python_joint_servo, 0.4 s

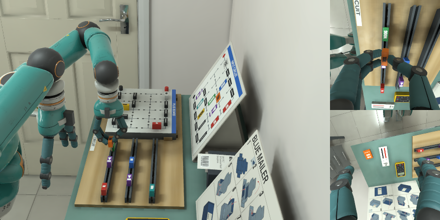R joints 149 71 -74 107 131 -107 -14, 372 -146 305, 0 0 -100, 0 100 0, 126, tips 0 -75 146, 12 74 147, -12 74 147. L joints 121 91 -77 132 -71 87 76, 379 236 102, 1 0 -100, 99 15 1, 7, tips 0 12 143, 12 -12 145, -12 -13 145. Torso joints 389. Base. Camera 730 -906 931, -13 84 -52, 99 16 2
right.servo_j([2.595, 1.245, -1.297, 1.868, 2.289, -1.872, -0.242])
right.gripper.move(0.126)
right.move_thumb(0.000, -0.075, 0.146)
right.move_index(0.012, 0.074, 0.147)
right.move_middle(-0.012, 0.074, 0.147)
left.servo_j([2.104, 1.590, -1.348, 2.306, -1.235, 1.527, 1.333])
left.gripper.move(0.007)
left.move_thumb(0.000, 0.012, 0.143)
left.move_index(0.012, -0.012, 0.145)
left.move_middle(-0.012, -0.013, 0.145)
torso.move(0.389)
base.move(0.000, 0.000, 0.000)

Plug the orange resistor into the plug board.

left.servo_j([2.067, 1.712, -1.328, 2.199, -1.210, 1.589, 1.111])
left.gripper.move(0.000)
left.move_thumb(0.000, -0.014, 0.127)
left.move_index(0.012, 0.011, 0.134)
left.move_middle(-0.012, 0.008, 0.134)
